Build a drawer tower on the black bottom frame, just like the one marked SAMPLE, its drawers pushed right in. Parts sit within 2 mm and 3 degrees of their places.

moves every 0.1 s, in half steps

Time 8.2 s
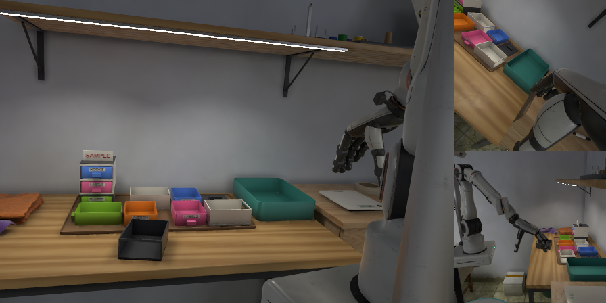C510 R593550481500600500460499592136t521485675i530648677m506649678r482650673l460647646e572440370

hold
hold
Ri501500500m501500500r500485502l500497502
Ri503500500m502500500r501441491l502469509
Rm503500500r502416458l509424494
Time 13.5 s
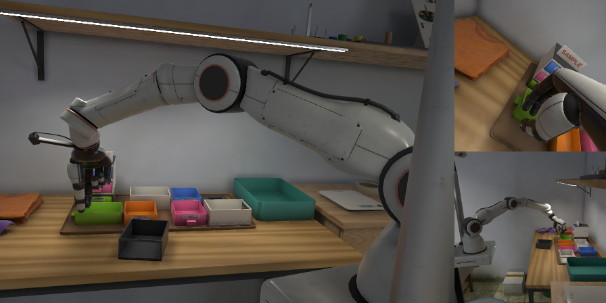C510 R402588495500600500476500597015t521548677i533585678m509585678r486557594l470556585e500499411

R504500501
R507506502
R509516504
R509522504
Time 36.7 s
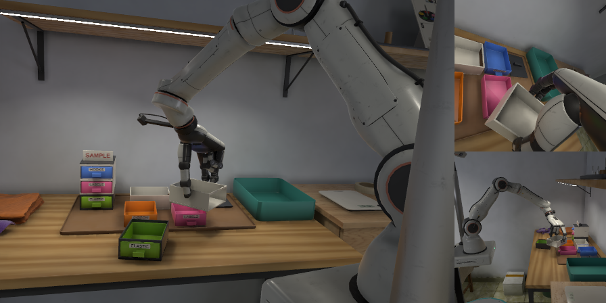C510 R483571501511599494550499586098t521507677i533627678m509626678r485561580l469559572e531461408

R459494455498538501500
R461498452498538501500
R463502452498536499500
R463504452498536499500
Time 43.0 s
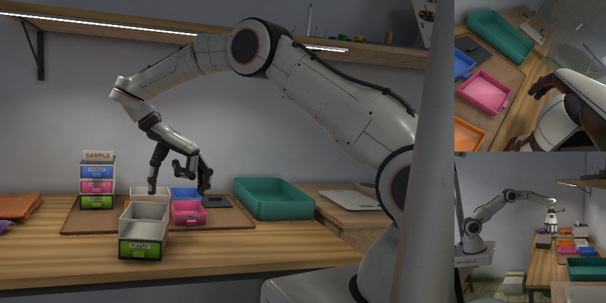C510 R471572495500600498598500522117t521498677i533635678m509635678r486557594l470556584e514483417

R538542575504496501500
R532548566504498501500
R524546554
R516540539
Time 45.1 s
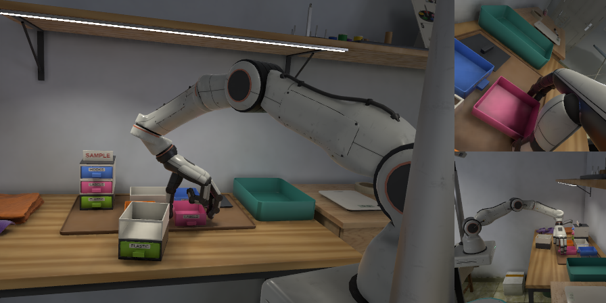C510 R478595513500600500597500524105t521503677i533630679m509630678r486557594l470556585e514499428

Rt500507499i500494499m500492500
Rt500511500i500490499m500488500
Rt500511500i500490499m500490500
Rt500501500i500494500m501500500
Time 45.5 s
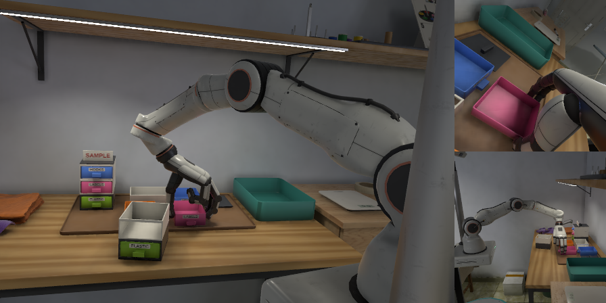C510 R478595513500600500597500524092t521509676i533622677m509622678r486557594l470556585e514499428

Rt501512500m500496499r500500498l501500499
Rt501524499i499491500m500490498r500500496l501500496
Rt502535497i499486500m499485498r500500496
Rt502533497i499485500r500500496l501501496
R504486499t502533497i499483500m500483498r500500496l501501496
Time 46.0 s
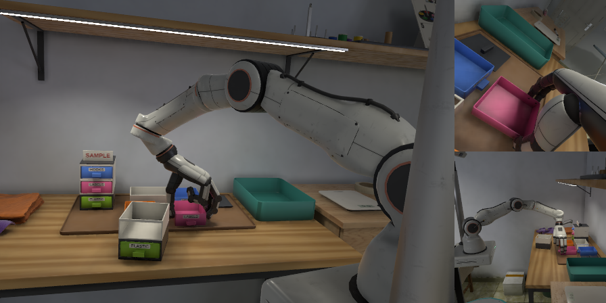C510 R478595513500600500597500524090t521511676i533622678m509622678r486557590l470556581e514499428

R504470499r500500496
R502454499i499483499r500501496l500501497
R502444499i499484499r500501496l500501497
R502444499
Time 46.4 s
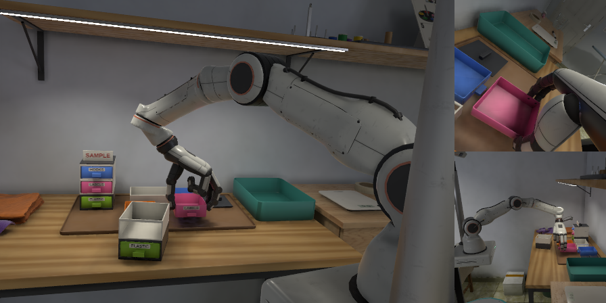C510 R478587513500600500597500524090t521510676i534621678m509621678r486557585l470558576e515495427

R502450499r500501496l500501497
R501470498
hold
Rr499502498l500501498
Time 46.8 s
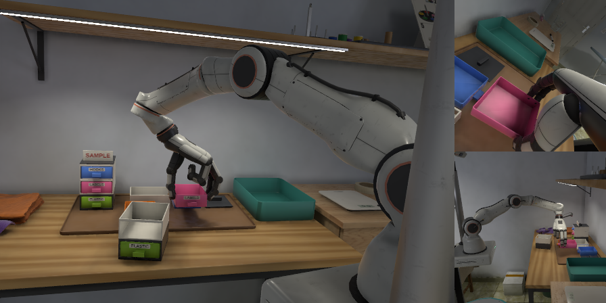C510 R478581513500600500597500523090t521510676i534621678m509621678r486558581l469559573e516493426

hold
R503494497
R497478482r500502499
R489458464
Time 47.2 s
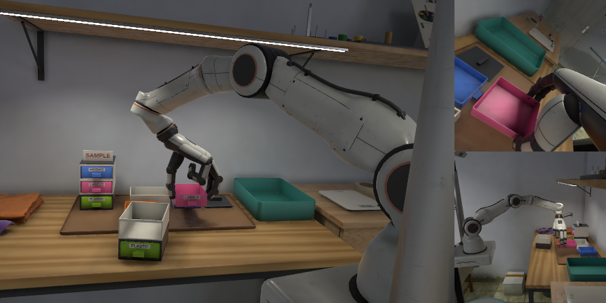C510 R478579511500600500597500524090t521510676i534621678m509621678r486560580l469559572e516491425

R484442446
R480438431498500501500
R479446419
R481458410496502499500
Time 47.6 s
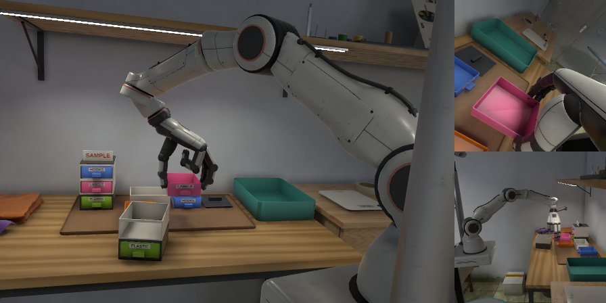C510 R473567497499600500597501524090t521510676i534621678m509621678r486561579l469559572e517479417

R481470404495504497500
R480480400495506497500
R481484393493506498500
R481486393493504498500
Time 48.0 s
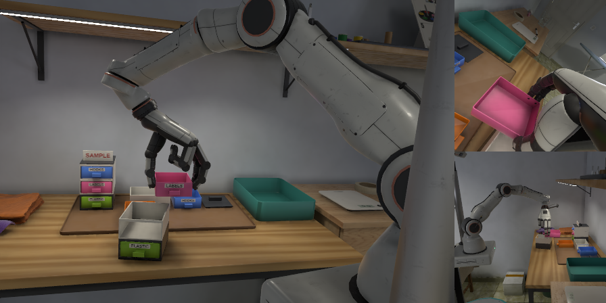C510 R468562476500600498598500520090t521510676i534621678m509621678r486561579l469559572e517471406

R481488395493504498500
R479490394493504498500
R477492396494504500500
R477492394494504500500
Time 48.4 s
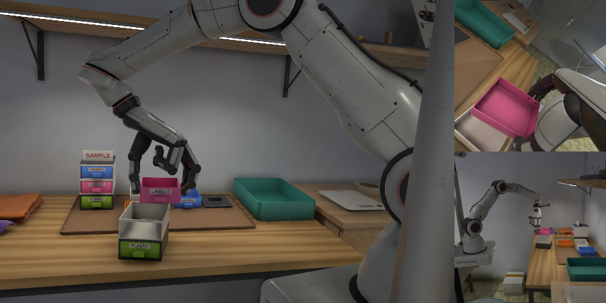C510 R463560453501600495598500518090t521510676i534621678m509621678r486561579l469559572e517466397

R478494392494504500500
R479496396496504499500
R478500398496504499500
R480508406494502500500
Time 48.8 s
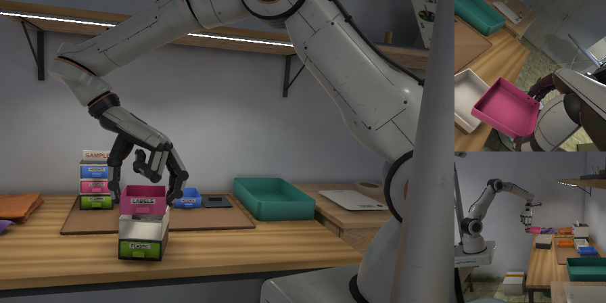C510 R458560430502600493599499515090t521510676i534621678m509621678r486561579l469559572e516463389

R487530425494502500500
R497550447
R503566470
R505572488
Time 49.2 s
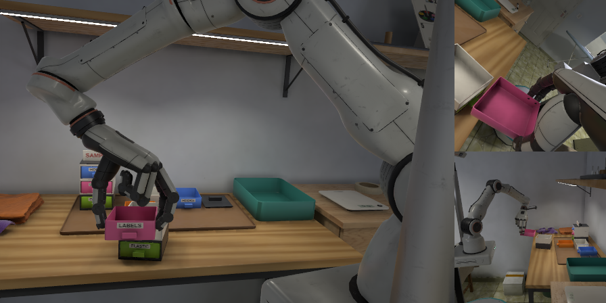C510 R456570418502600491599499514090t521510676i534621678m509621678r486561579l469559572e512465386

R507560502
R506538507
R505516503
R502504501
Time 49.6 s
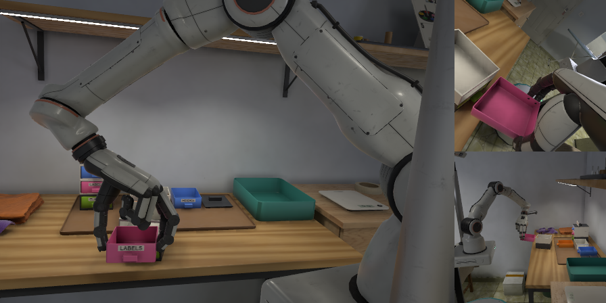C510 R457579419502599490599499514090t521510676i534621678m509621678r486561579l469559572e510468387

R502498499
hold
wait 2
Rt502534497r499498503
hold
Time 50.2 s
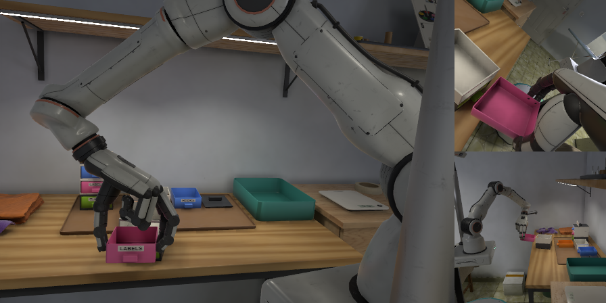C510 R457579419502599490599499514090t521510677i534621678m509621678r486561580l469559572e510468387

Rr499498503
Rr500497502
Rr500497502
Rr500497502
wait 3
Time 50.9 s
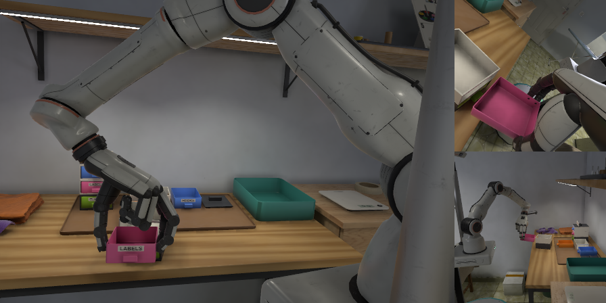C510 R457579419502599490599499514090t521510677i534621678m509621678r486555584l469559572e510468387

R503498510501502502500
R503498518
R504498515
R504496509
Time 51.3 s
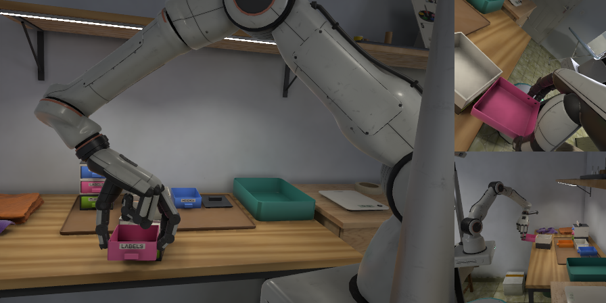C510 R457579421501599490599500513090t521510677i534621678m509621678r486555584l469559572e510468388

R504494509
R504492509502500499500
R506498509506502500500
R504504507509502502500
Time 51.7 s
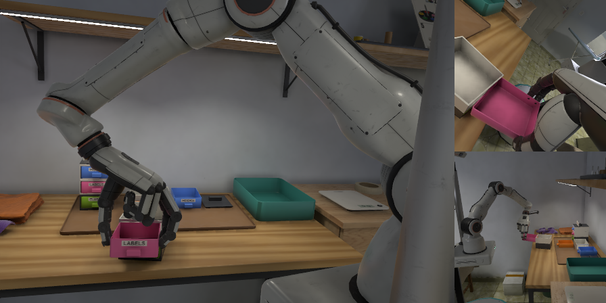C510 R457579423501600492599500513090t521510677i534621678m509621678r486555584l469559572e510468389

R502506508509502502500
R497504511506504500500
R490508519511512501500
R486512524515518500500
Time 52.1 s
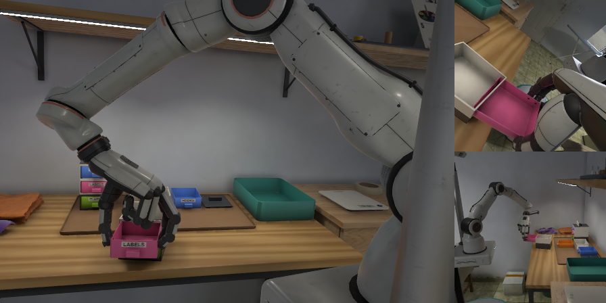C510 R456580426501600496600500510090t521510677i534621678m509621678r486555584l469559572e509470389

R489508515511512501500
hold
hold
hold
